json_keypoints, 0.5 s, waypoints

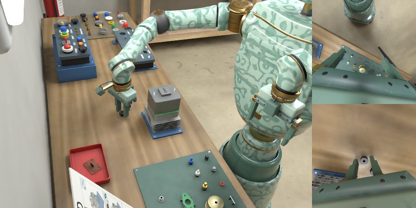R 557 -316 25, -1 -1 -100, 16 -99 1, 34. L 340 138 198, 0 -1 -100, 0 100 -1, 110. Base. Camera 958 368 740, -49 -59 -65, -80 59 6
{"right": {"points": [558.2, -314.5, 144.9, 552.9, -289.3, 24.6, 561.8, -342.9, 25.2]}, "left": {"points": [339.5, 138.5, 318.1, 339.6, 202.5, 197.6, 339.7, 72.5, 198.7]}, "base": [0.0, 0.0, 0.000]}

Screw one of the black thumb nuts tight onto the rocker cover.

{"right": {"points": [558.9, -314.8, 142.1, 556.4, -306.3, 22.0, 559.7, -326.4, 22.2]}, "left": {"points": [339.5, 138.5, 318.1, 339.5, 202.6, 197.6, 339.6, 72.6, 198.6]}, "base": [0.1, 0.0, 0.000]}
